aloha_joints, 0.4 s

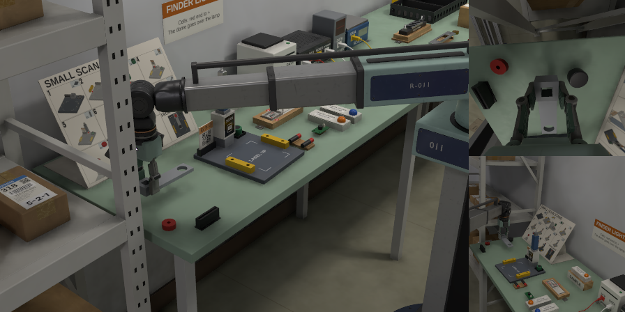R joints 49 86 173 171 0 -86 -47, 581 -602 62, 1 0 -100, -3 -100 0, 37. Torso joints 654. Base. Camera 1519 478 926, -66 -57 -49, -64 76 -1
[0.850, 1.503, 0.173, 0.171, 0.007, -1.500, -0.825, 0.38, 0.654, 0.000, 0.000, 0.000]

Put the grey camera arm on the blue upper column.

[0.939, 1.582, 0.151, 0.149, 0.008, -1.576, -0.546, 0.00, 0.654, 0.000, 0.000, 0.000]
